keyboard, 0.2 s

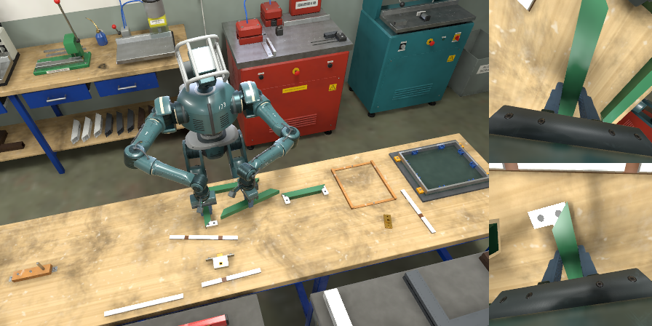R -248 1333 938, 1 100 -1, -98 0 -20, 30. L -50 1285 952, 0 100 1, -45 -1 89, 30. Base. Camera 2250, -4 73 68, 100 5 0

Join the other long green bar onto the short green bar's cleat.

R> x29 L> a6 f27 s8 x29
